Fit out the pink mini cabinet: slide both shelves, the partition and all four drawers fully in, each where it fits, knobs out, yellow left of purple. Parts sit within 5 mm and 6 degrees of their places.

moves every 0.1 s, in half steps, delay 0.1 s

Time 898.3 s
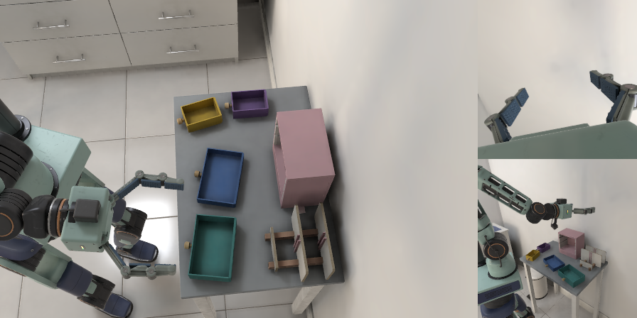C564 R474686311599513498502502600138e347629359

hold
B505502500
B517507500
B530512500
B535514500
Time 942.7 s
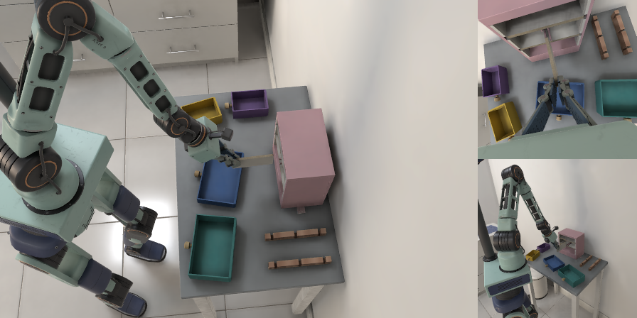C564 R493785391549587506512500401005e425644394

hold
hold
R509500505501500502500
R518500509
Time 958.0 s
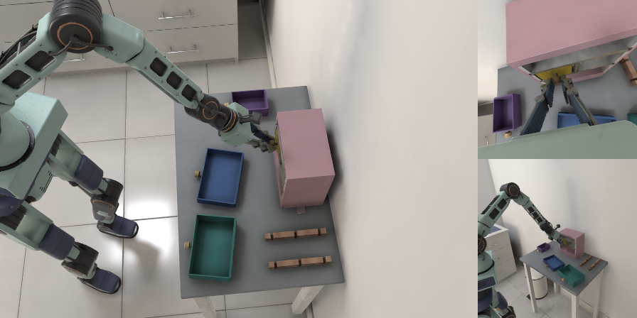C564 R518789407561579508511501401018e422665404

hold
hold
R500502500
hold
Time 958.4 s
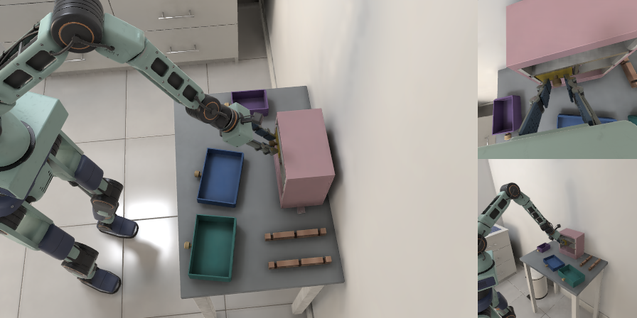C564 R519789407562578508511501401034e422665405

hold
hold
hold
R477494498
R456488500500500500510
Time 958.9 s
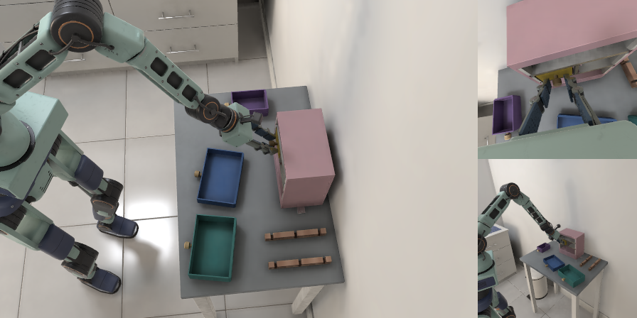C564 R519789407562578508511501401034e422665405

R439486517500500497500
R428490536501500494500
R426498555499500493500
R431506567499502493500
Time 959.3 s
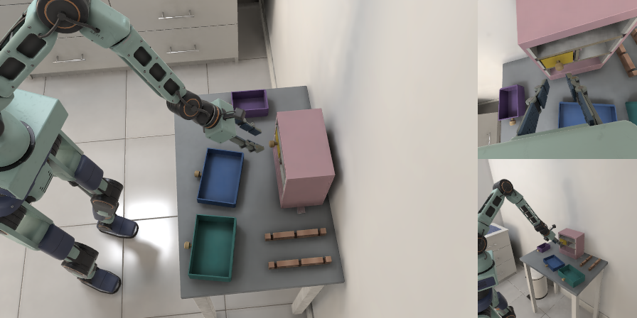C564 R506787411563577508511502401044e414660416

R434514574501502494500e440516601
R435518579501502494500
R441520579499502496500
R447522580499500496500
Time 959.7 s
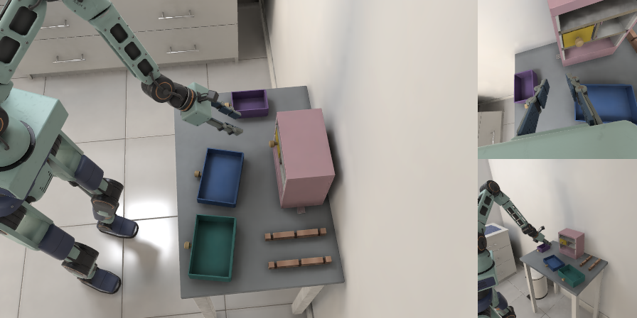C564 R491789426567574508511501401044e401663437

R447528580501500494500
R449532583499500493500
R457538580499500493500
R466542575499502493500
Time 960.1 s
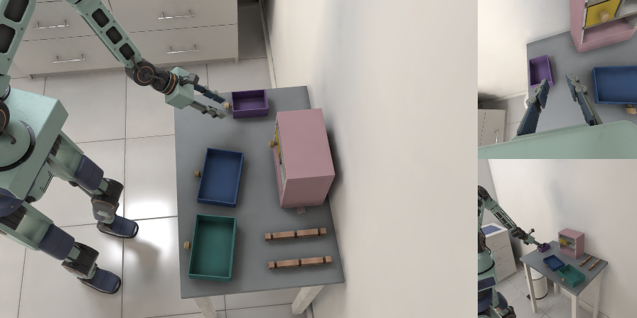C564 R479795444570571508510500401044e387671454

R482544556501502494500
R495540538501500494500
R501524514
R501508504
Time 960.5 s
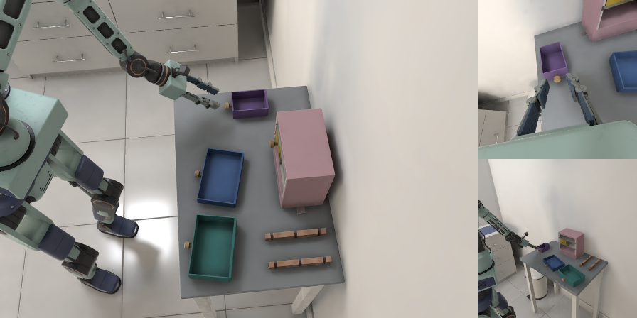C564 R475804456574567507509500400044e376684465

hold
hold
R508518501e507518505
R520534502503500500500e522534505
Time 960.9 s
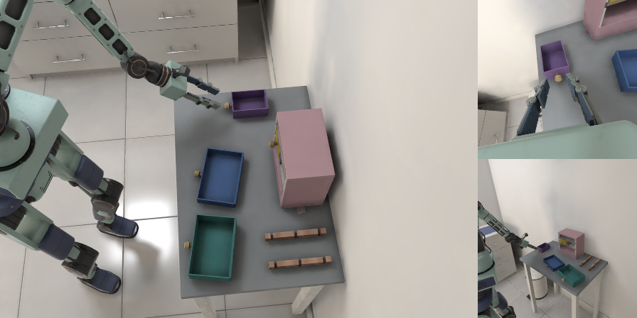C564 R475805457574567507509500400044e376686466

R523540502
R520536502
R517532502
R517528502
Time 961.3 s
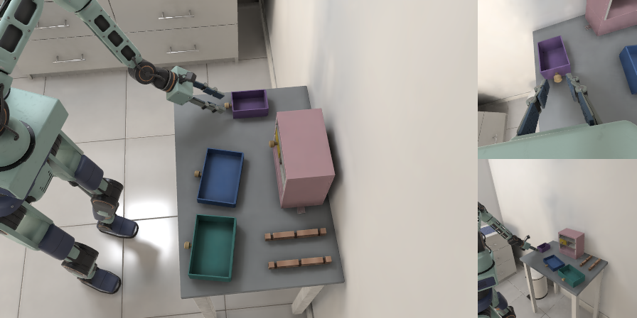C564 R479813457574567508509501400044e381693467

R514522501
R508516501
R506510501
hold
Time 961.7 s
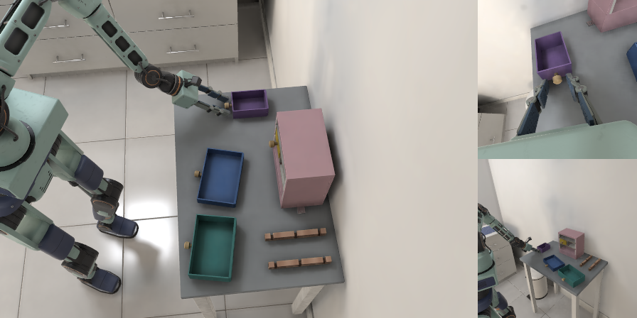C564 R482818458574567508509501400044e384698467

R500500500
R497500500500500500468
hold
hold
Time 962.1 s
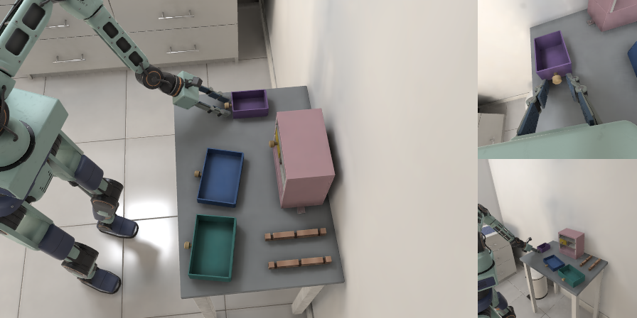C564 R482819458574567508509501400043e384699467

hold
hold
hold
hold
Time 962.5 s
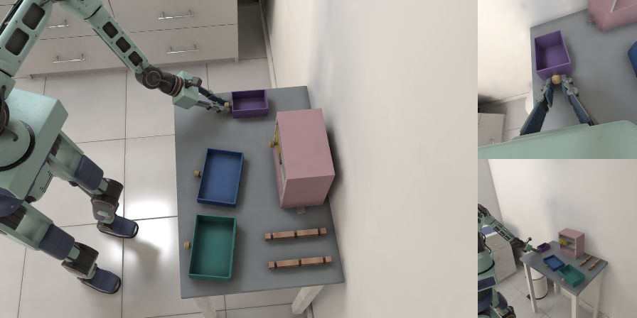C564 R482819458574567508509501400019e384699467

R500500500500500500492
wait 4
R500480497
R498460488
R490450459
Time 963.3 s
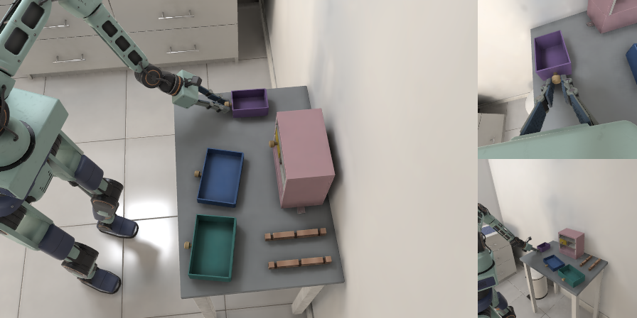C564 R482817457574567508509501400019e384697467

R483452429e517442473
R479458411e524448470
R477462400e532454466
R478466394e538462464
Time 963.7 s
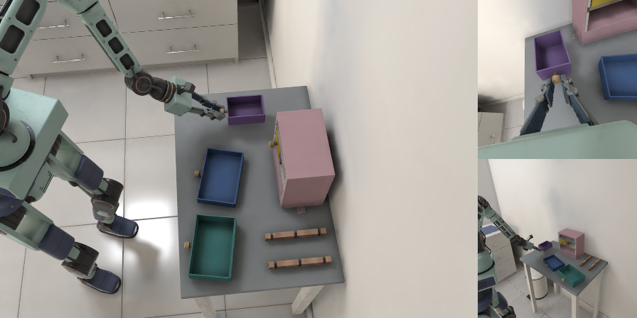C564 R478806441574567508510501400019e387685461

R481470394e539470463
R483472395e542478460
R487474392e547482456
R491474391e553486451
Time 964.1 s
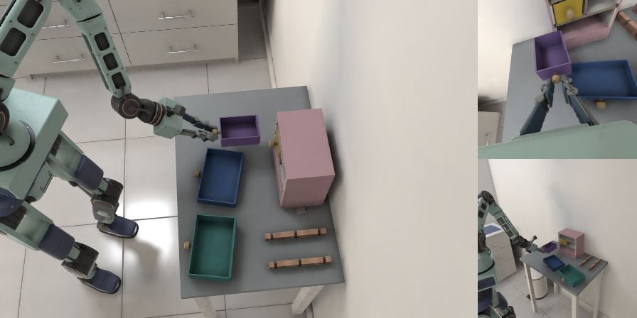C564 R474799418574567508510501400019e396678453

R495476390497500500500e558490445
R502476392e557494443
R511476393e557498437
R529480403e553498436
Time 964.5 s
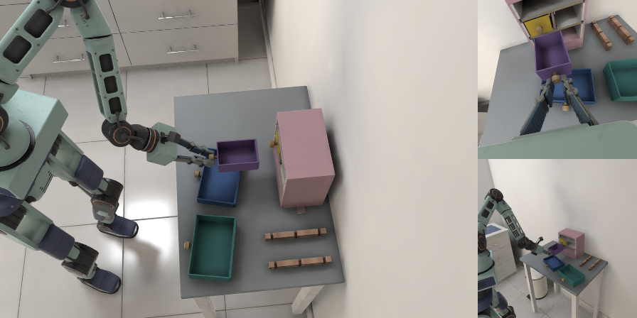C564 R474794395574567508510500400019e408676441

R547482415e546500439
R552488447e528500459
R552492475e513500479
R533494493
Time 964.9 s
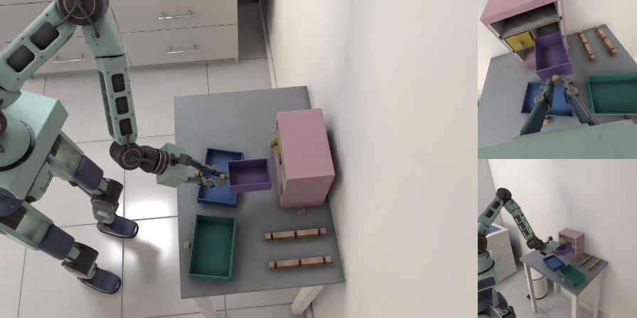C564 R483790380574567508510501400019e418675428

hold
hold
hold
R501502502
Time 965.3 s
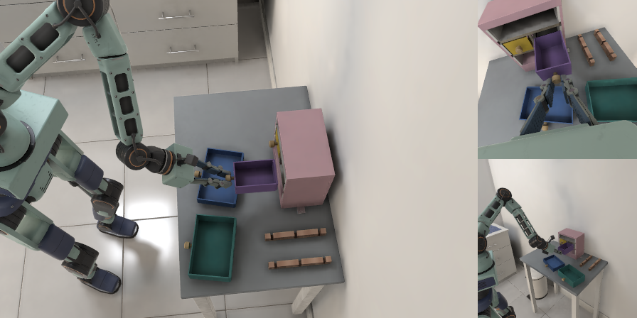C564 R486790379574567507510500400019e418675428

hold
R506500501
R514502504502498499500
R519504505
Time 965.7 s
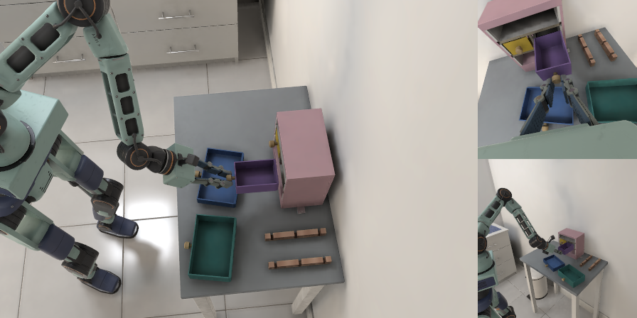C564 R487790379574567508510500400019e418675428

R521502504
R521500504
R521500501
R524500501
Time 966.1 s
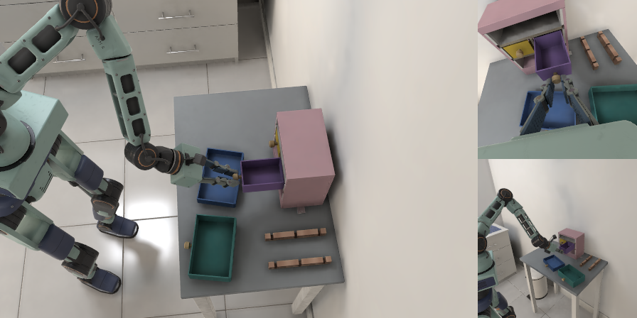C564 R492791380574567508510501401019e419676427

R531500503
R543500506e507508496
R558500507e509510495
R568500507e512512490
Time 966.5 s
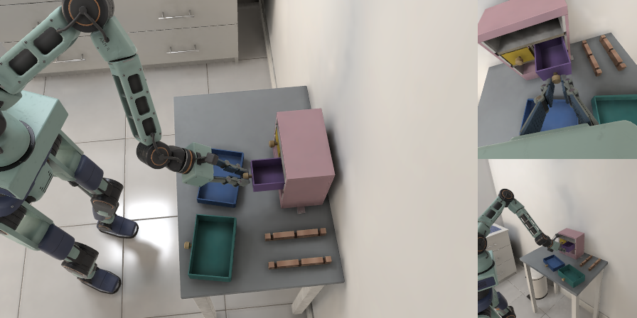C564 R500791381574567509511501401019e420677425

R569500505e514512486
R563498505e514512486
R555498507e511512488
R543500506e510512490
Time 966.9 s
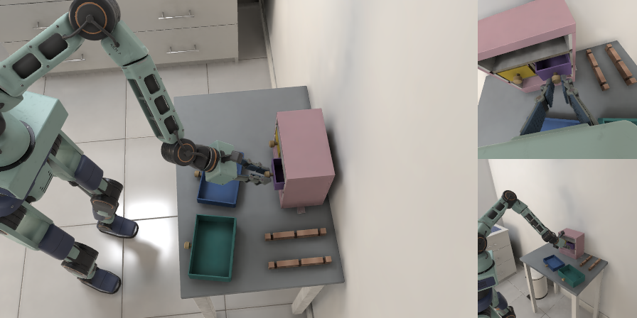C564 R515791382574567509511501401019e423679422

R531500503e508510494
R516498500e505506496
R507498502e502502499
Re502502499
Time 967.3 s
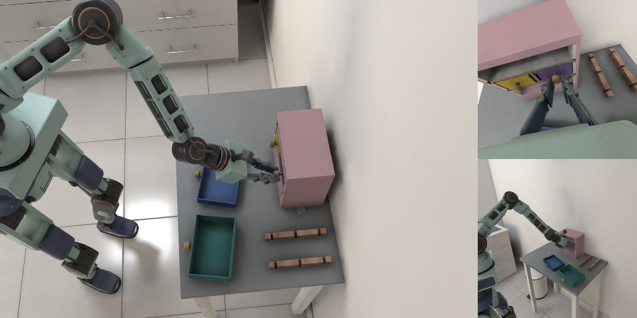C564 R519791383574567508510501401019e425681421

hold
hold
R507498502502500499515
hold
hold
